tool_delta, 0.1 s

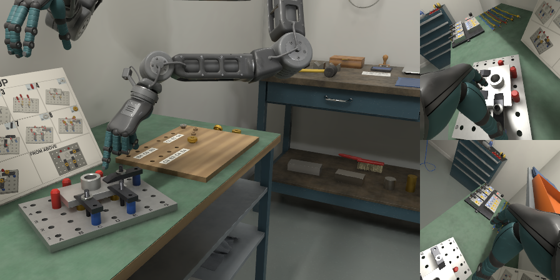R -317 101 850, 0 100 0, -38 0 -93, 96, tips 15 -12 123, 21 106 124, 4 106 125, -13 107 122. L -207 363 954, -12 98 16, 45 -10 89, 71, tips 15 12 123, 15 -104 124, 6 -43 74, -10 -40 66. Base. Camera 471, 0 32 95, 100 -1 0

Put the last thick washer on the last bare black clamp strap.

L501505493500500500489t500486502i500512501m500500500r500500500
